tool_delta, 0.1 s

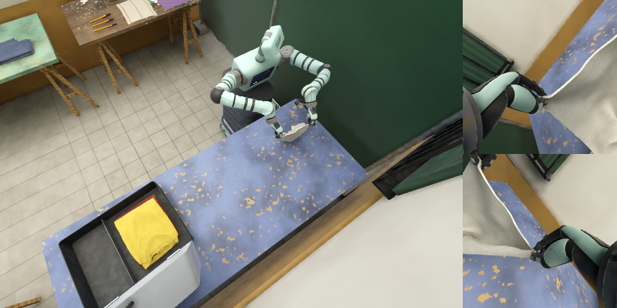R 297 1155 658, 6 100 -7, 64 -9 -76, 0, tips 14 36 103, 18 50 106, 3 45 104. L 515 1158 745, 7 99 -15, -40 16 90, 0, tips 13 -39 102, 18 -47 105, 2 -43 102. Base. Camera 1397, 1 91 42, 100 -1 0

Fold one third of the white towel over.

R485507487500500502500t504533479i498473486m501490495 L502507483501500499500t505470480i497524487m502507496 B500500500
